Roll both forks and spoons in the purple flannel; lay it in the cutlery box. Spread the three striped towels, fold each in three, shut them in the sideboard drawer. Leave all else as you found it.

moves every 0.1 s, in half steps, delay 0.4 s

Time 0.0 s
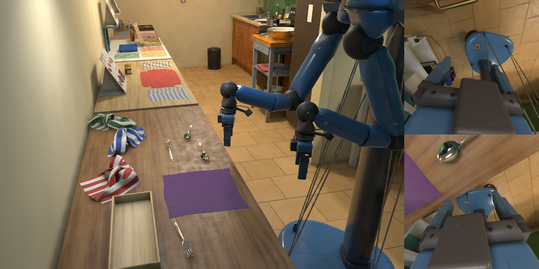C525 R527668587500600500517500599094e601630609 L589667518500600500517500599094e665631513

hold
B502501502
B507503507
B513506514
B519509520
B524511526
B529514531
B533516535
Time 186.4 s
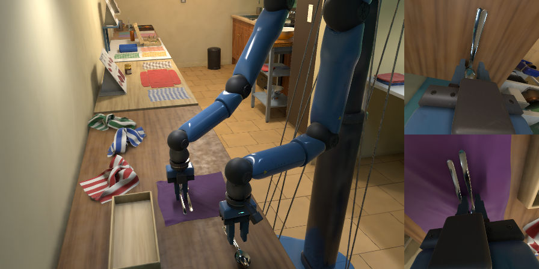C525 R478686507500600500402500480018e533597556 L522678441500600500596500527030e590614483

L500516500
L500512500
L500506500
L500502500
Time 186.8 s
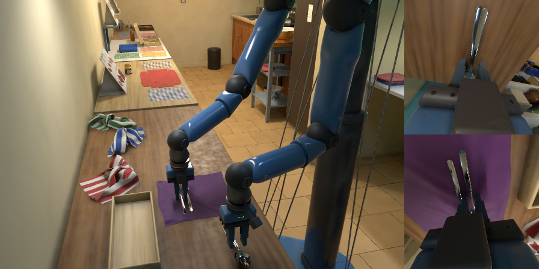C525 R478686507500600500402500480018e533597556 L522682441500600500597500526030e590614483

hold
hold
R502498501 L502500501500500500496
R502496501
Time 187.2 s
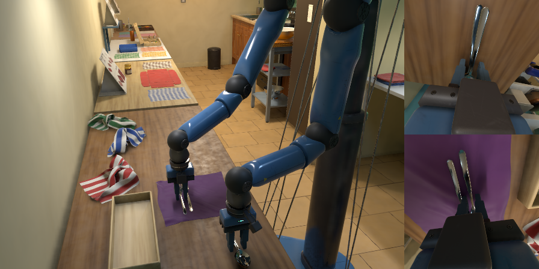C525 R478686507500600500402500480018e533597556 L522685441500600500597500525030e590614483

R500494500
R500490500 L500498500500500500496
R500488500
R500488500 L500500500500500500496
R500486500 L500500500
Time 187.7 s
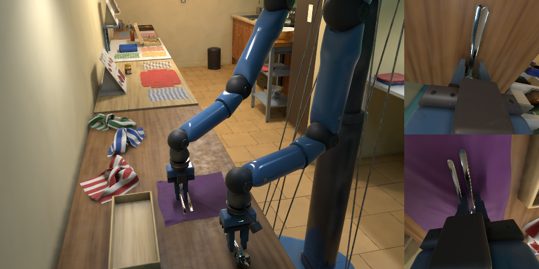C525 R478686507500600500402500480018e534598557 L522685442500600500597500525026e590614483

R500488503 L500500500500500500496
R500488503
R502486501 L500498500500500500496
R500486500
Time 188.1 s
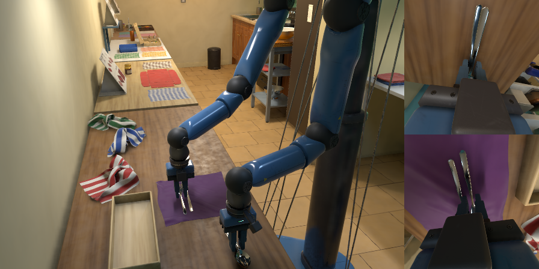C525 R478684507500600500402500480018e534598557 L522685441500600500597500525018e590614483

R500488500 L500500500500500500497
R499488502
R499490502
R500492500
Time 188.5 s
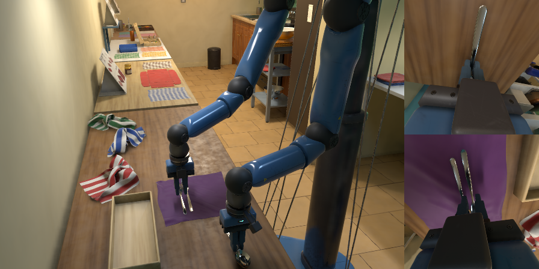C525 R478681508500600500402500480018e536599558 L522685441500600500597500525010e590614483

L500500500500500500497
hold
hold
R499498504500504500500 L500494500500500500505
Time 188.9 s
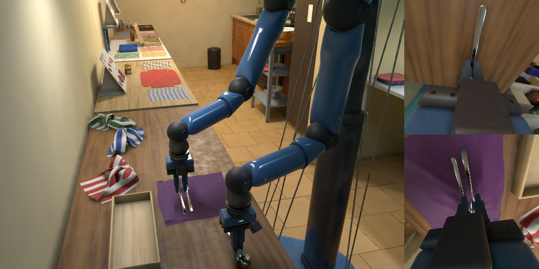C525 R478678508500600500402500480018e536600559 L522685441500600500597500525007e590614483

R497496510500508500500 L500486500
R493492520500516500500 L499474502
R488488529500524500500 L498464506
R486488535500528500500 L496466509
